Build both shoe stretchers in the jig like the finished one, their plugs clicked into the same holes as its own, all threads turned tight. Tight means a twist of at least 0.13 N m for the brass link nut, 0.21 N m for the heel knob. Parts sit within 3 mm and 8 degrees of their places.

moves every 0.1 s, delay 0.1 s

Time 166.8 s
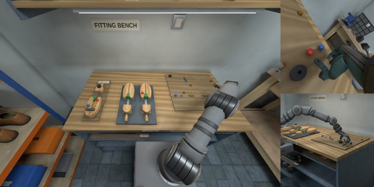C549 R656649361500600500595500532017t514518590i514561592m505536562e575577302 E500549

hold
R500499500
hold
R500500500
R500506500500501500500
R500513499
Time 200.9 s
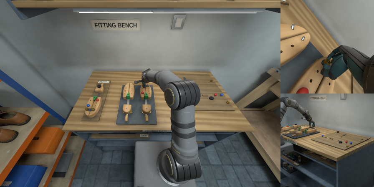C549 R506641392499600497503503600005t514526590i515550591m506537557e529560299 E500549

R500497500502566497500
R500497500501566497500m500500498
R500498500500564498500
R499498499500547499500
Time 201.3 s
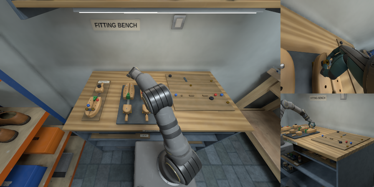C549 R506641392499600499575501566006t514525590i515550592m506537555e512569302 E500549

Rt501507497m500501499
hold
hold
R500498500499499500500t501505497i501495497
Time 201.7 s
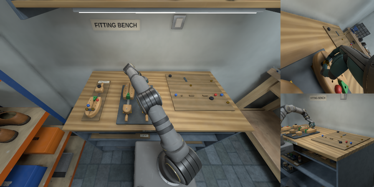C549 R506641392500600500595500530006t514525591i515550592m506538553e508580309 E500549

R500497500500494500500t500502499i500498499
R500497500500476500500t500499500i500500499e509474486
R501497500500456500500t500499500i500501500
R501497500499442501500t500498500i500502500
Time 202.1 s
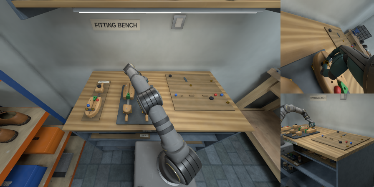C549 R506640392500600500592500539007t514525591i515551592m506538553e509577307 E500549

R501498500500438501500t500497500i500502500
R500499501500438501500t499496500i499503500
R500500500500438501500t500498500i500504500m500499502
R501500501500439501500t500501500i500503500m500499506
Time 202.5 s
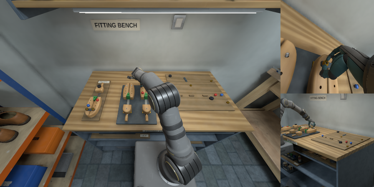C549 R505640392500600499540501592012t514522591i515554592m506538553e519562299 E500549

R501500501500440501500m500498506
R501500502500440501500t500501500m500500505
R500498502500439501500m500500504
R501496503500438502500
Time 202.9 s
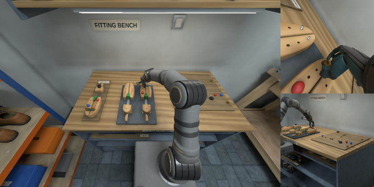C549 R505641392502600498466502594012t514522591i515557592m506536559e540561302 E500549

R501496502500439503500
R502499502500451503500
R502503501499466503500
R502504500499483502500
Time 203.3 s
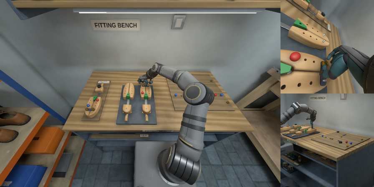C549 R504640393501600500411501546012t514522591i515557592m506536562e557576312 E500549

R501503499499493501500
hold
R500499500
R500499500500500500500
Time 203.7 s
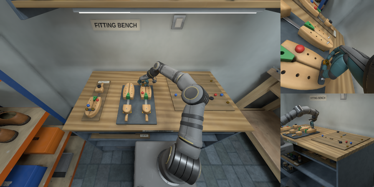C549 R505641393500600499405500532012t514522591i515557592m506536562e557581315 E500549

Rt500502500i500497500
Rt500505500i500495500
R501499500500501500500i500494500
Rt500499500i501494500
R500499501500502500500i501494500
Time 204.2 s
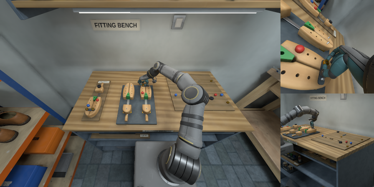C549 R505641393500600499405500532007t514525591i515552592m506536562e557581315 E500549

R500499500500503500500t500501498i500498498
R501499500500507500500t501505498i501497497m500500499
R501499500500524500500t501508497i501496496m500500497
R501500500500544499500i501495497
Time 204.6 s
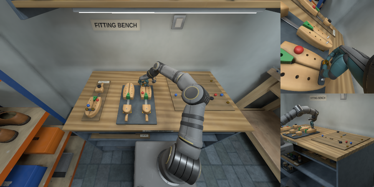C549 R505641393500600499407500536007t514524590i515550592m506536562e557580314 E500549

R501501499500559499500i501494498m500500497
R501501498500564499500m500500497
R501501498500563500500
R501499499501561500500i501493497m500500497
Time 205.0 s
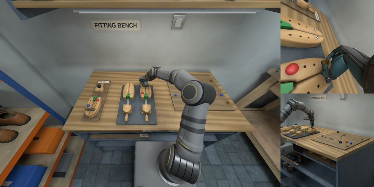C549 R505641393501600498447502585005t514525590i516550592m506536558e547565305 E500549

R501498499501561500500e433494483
R501497499501563499500
R501497500501565498500m500501498
R500497500501566497500
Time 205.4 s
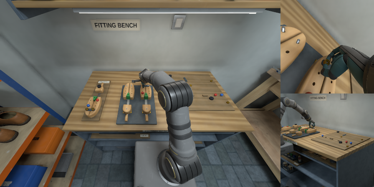C549 R506641392498600498521502598005t514526590i516550592m506536555e523561299 E500549

R499497500501565497500
R499497499501565498500
R499498499500549499500
R499498499500527499500
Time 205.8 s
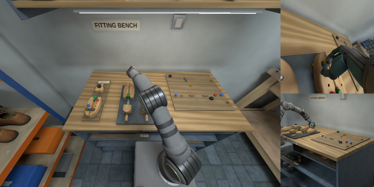C549 R506641392499600500586501551005t514526590i515550593m506537553e509573305 E500549

hold
hold
hold
R500496500500498500500t502503499i501495497
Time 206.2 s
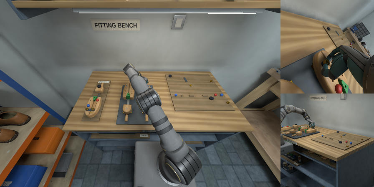C549 R506641392500600500596500529005t514526590i515550593m506537553e507580309 E500549

R500495500500493500500t500501500i500499500
R501494501500475500500t500499500i500501500
R501496500499456500500t500498500i500501500
R501498500499443501500i500502499
